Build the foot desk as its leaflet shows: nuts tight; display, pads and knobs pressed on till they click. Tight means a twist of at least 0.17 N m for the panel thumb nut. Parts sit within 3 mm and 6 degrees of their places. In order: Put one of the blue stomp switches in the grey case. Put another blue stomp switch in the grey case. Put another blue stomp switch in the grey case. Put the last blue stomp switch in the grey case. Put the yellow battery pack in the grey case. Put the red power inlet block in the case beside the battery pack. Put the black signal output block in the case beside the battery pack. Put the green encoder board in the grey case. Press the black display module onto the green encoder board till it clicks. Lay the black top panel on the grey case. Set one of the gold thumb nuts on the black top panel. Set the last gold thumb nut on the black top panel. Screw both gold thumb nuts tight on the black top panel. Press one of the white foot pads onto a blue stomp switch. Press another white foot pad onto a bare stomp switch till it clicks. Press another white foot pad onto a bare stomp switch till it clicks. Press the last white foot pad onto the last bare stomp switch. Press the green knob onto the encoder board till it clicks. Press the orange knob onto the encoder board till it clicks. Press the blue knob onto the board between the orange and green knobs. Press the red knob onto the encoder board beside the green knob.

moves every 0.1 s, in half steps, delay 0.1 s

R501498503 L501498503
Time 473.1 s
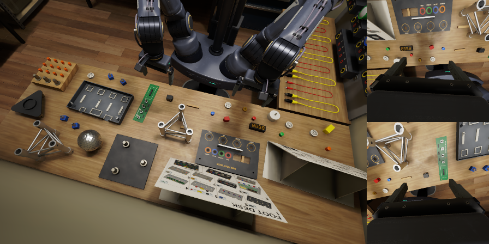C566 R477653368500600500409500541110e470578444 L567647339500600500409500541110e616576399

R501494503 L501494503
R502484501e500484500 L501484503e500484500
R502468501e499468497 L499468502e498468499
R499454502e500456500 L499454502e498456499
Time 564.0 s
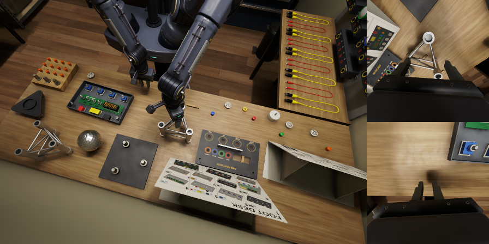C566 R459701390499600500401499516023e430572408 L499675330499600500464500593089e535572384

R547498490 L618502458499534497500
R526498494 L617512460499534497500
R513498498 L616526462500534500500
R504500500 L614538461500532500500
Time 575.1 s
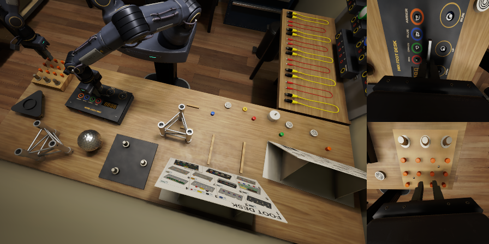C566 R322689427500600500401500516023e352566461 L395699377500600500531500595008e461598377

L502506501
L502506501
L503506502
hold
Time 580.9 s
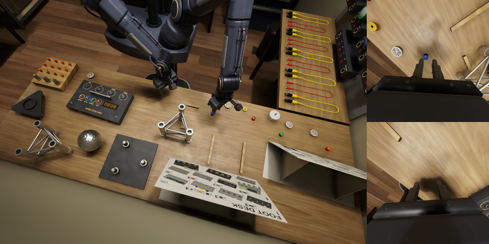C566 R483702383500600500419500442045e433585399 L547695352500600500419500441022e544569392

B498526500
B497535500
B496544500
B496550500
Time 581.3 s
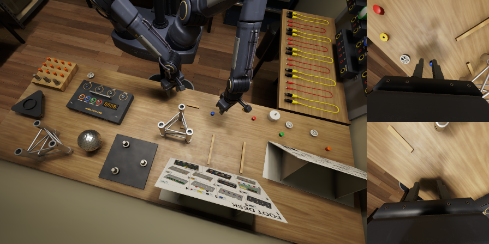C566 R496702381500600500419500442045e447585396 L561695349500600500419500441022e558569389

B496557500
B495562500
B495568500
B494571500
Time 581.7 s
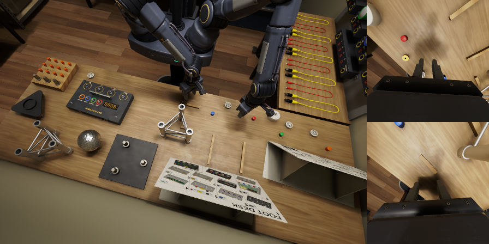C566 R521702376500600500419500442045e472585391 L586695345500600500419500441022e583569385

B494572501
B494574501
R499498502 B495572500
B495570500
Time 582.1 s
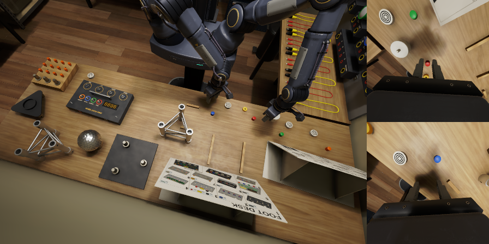C566 R552702370499600500419500441045e502585386 L616695339499600500419500441022e613569379

B495565500
B495561500
B495555500
B496547500
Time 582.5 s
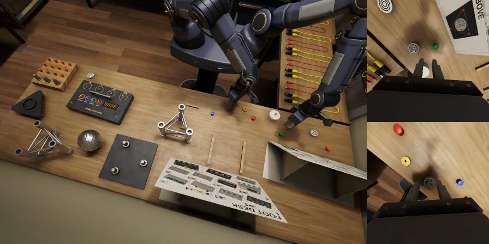C566 R577702365499600500419500441045e527585381 L641696334499600500419500441022e638569374

L496496503 B497539500
B498532500
B498521500
B499512500
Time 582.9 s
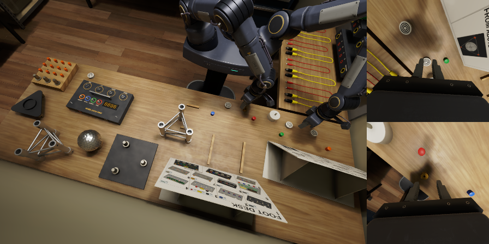C566 R589702363499600500419500441045e538585379 L654695332499600500419500441022e649569372

hold
hold
hold
hold
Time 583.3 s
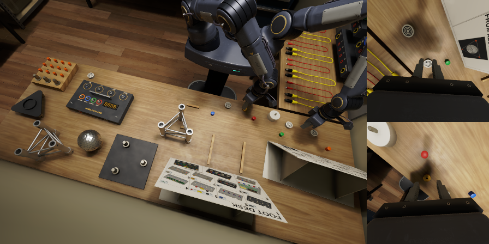C566 R591702363500600500419500442045e541585378 L655695332500600500419500441022e652569372

hold
hold
hold
R501522503
R503544504
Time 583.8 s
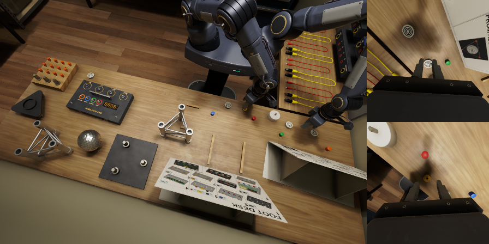C566 R591702363500600500419500441045e542586378 L655695332499600500419500441022e652569372

R503552504
R501544503
R499532502498500499500
R499518502
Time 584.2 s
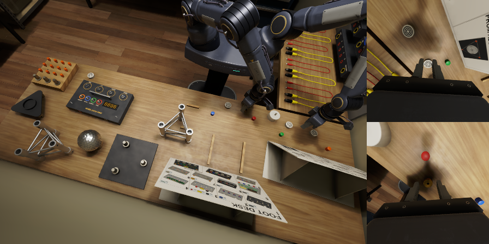C566 R592711363499600500419500441045e545591376 L655695332499600500419500441022e652569372

R499508502
hold
hold
hold
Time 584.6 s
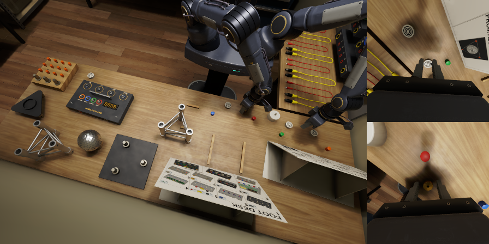C566 R592714363500600500419500441045e546593376 L655695332499600500419500441022e652569372

hold
R499498502500500500460 L499498502500500500523
R499498502500500500460
R499498502500500500460
hold
R499498502500500500463
hold
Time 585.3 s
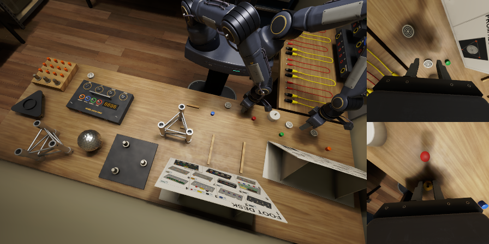C566 R592714363500600500419500441024e546593376 L655695332499600501419500441045e652569372

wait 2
R495486504 L498486503
R491462504498496499500 L498466503
R469444510499486497500 L499438502
R436440519500474500500 L498418503
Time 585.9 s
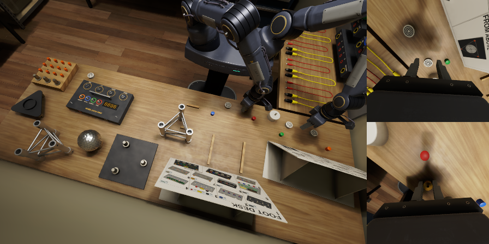C566 R591711363500600500420500441024e545590377 L655692332499600500419500441045e652567374

R405446527502462501500 L497402501
R389456530502454501500e397452511 L496396503
R383466528500450500500e394460514 L499390502
R391474531500454500500 L501388503
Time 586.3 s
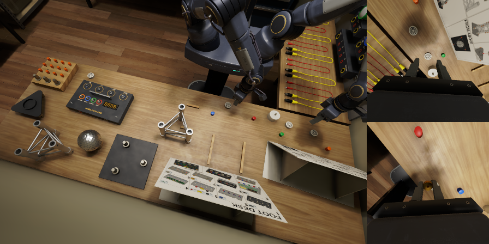C566 R571699368500600500440500420024e523576380 L655671332499600500419500441045e648556389

R407480526500460500500 L501394503
R428484522500468500500 L499404502
R448488515499478502500 L499420502
R467492509499488502500 L499436502
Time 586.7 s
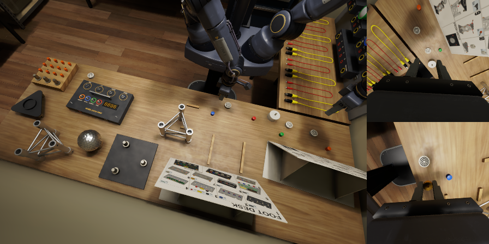C566 R553695373501600500464500407024e509572385 L655650332499600500419500441045e646551400

R484496505 L499456502
R494498503502498501500 L499472502
L498486503
R501500503500500500500 L498494503
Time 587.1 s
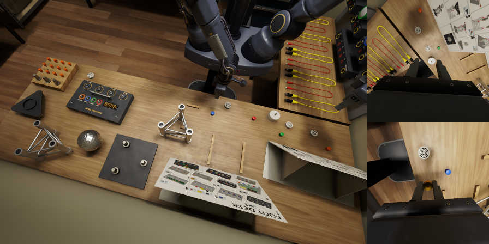C566 R550694374500600500468500405024e507571385 L655642332499600500419500441045e645550402

hold
hold
L499498502
B503499500
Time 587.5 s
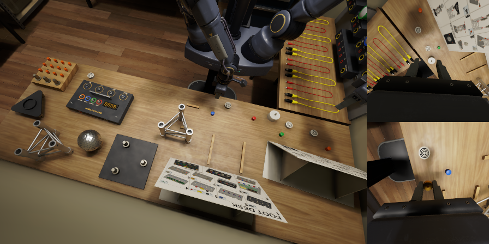C566 R550694374500600500468500405024e508571385 L655641332499600501419500441045e645550402

B513498500
B527495500
B541492500
B551489500
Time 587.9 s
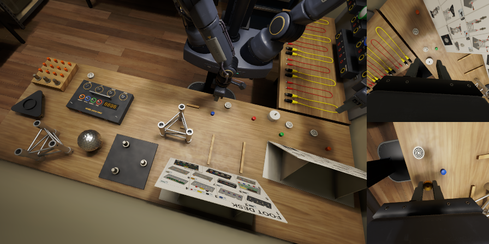C566 R546694365500600499468499405024e503571376 L651641323499600500419499441045e641550393

B558488500
B561487500
B562487500
R499498502 B559488500
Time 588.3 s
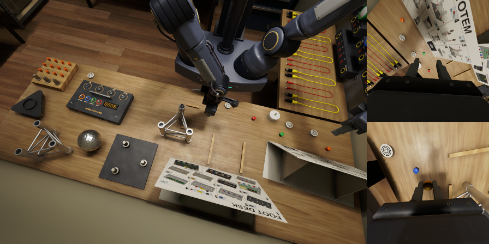C566 R534695342500600500467500405024e492571354 L639641300499600501419500441045e629550371

B552490500
B542492500
B528494500
B513497500
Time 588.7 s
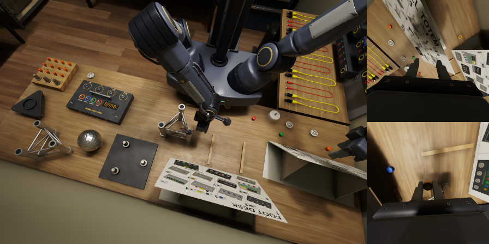C566 R526695326500600500468500405024e484571338 L631642283499600501419500441045e621550355

hold
hold
hold
hold
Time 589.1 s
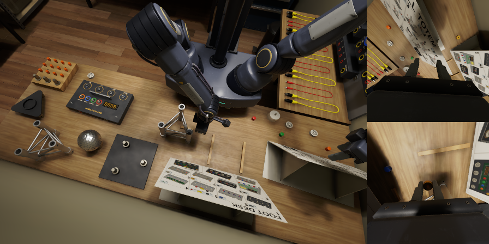C566 R526694326500600500468500405024e483571337 L631641284499600500419500441045e621550354

hold
hold
hold
R492476502 L482496483505500503500
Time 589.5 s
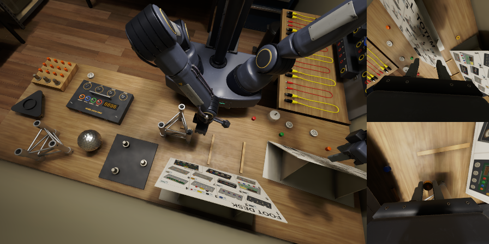C566 R526694325500600500467500405024e483571337 L631641283499600501419500441045e621550354

R482450504 L462492461511500509500
R473424503 L441490437516500512500
R464410503 L432492425519500515500
R445412504 L432520425519500515500
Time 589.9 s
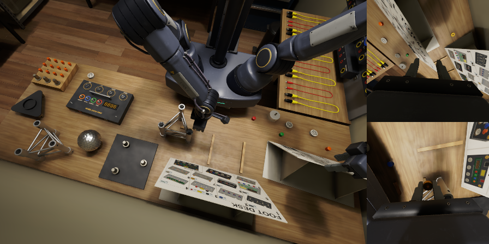C566 R521681325500600499468499405024e474563348 L621640272492599511419500441045e621556339

R423426507 L438554431517500514500
R401456509 L450588447515500511500
R385480509 L459608459511500509500
R379494508 L467620465509500508500
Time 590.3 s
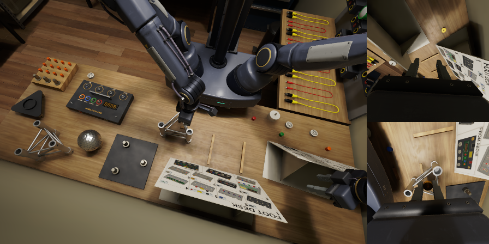C566 R502670327500600500468500405024e460557365 L610656259484596523419500441045e619569318

R380496509 L470618467508500507500
R382498510 L471616465508500507500
R383504508 L471616465508500507500
R399532505 L472608468506500506500
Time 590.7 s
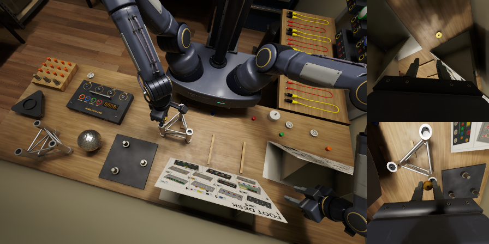C566 R477670328500600500467500405024e453556378 L603681252479593530419500441045e617587303

R419564505 L474598472506500506500
R445584504 L480578478504500505500
R466586504 L485558485503500504500
R479574504e473544450 L491534491501500503500
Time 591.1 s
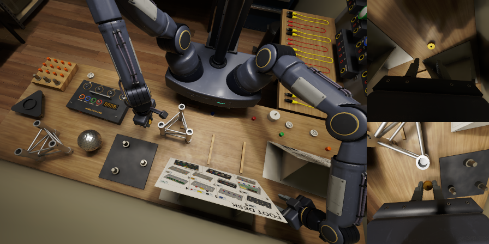C566 R464686329500600500467500405024e446563371 L599698247476591534419500442045e614605295

R484556505e478538462 L494520494
R489534503e487524474 L497506498500500500500
R495518502 L499500502
R497508501
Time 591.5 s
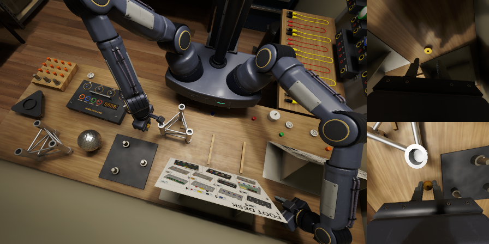C566 R462695329500600500468500405024e443569365 L598701246475591534419500442045e613608294

hold
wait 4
R502498501 L502498501
hold
hold
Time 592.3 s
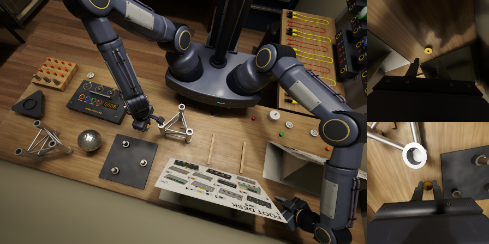C566 R462695329500600500468500405024e443569365 L598701246475591534419500442045e613608294

hold
R501500503 L498522503
L498542503
L500554504
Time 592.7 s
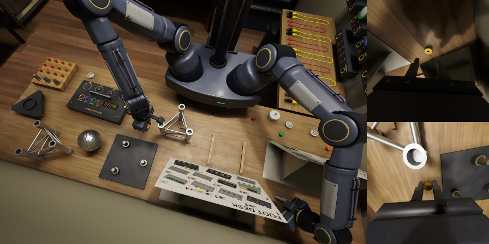C566 R462695329500600500468500405024e443569365 L598704246475591534419500442045e613611293

L501546503
L501532503
L499518502
L500506500
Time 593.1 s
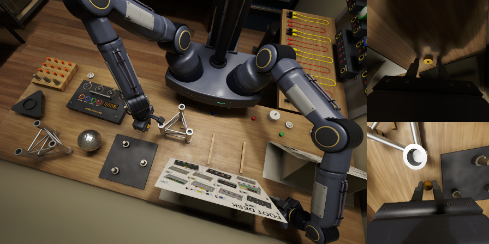C566 R462695329500600500468500405024e443569365 L598712246475591534419500442045e612617292

hold
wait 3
L501498503500500500460
L501498503500500500460
L501498503500500500460
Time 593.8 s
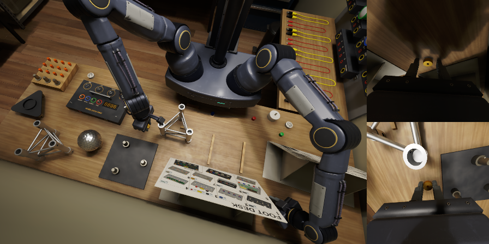C566 R462695329500600500468500405024e443569365 L598713246475591534419500442045e612617292

hold
L499498502500500500460
hold
hold
